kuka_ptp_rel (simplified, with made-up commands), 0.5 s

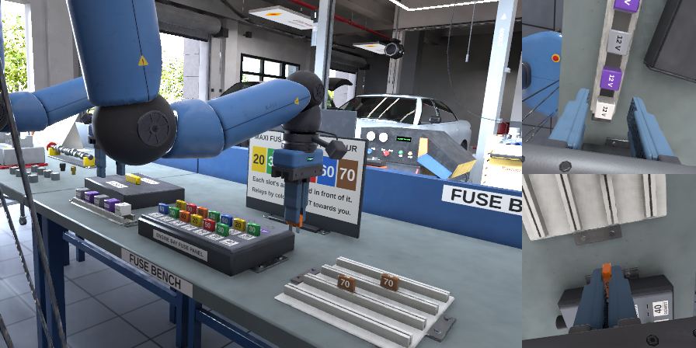R joints 3 3 104 -1 -107 -95, 449 -236 978, 0 -1 -100, -100 -4 0, 8. L joints 17 -8 117 0 -109 -106, 365 306 984, 0 0 -100, 100 3 0, 44. Torso joints 840. Base. Camera -115 -656 1176, 73 66 -18, 68 -73 5

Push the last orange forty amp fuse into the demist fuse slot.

R: PTP_REL {A1 -14.92, A2 -5.84, A3 4.20, A4 0.03, A5 1.57, A6 14.94}
R: GRIP(0.0)
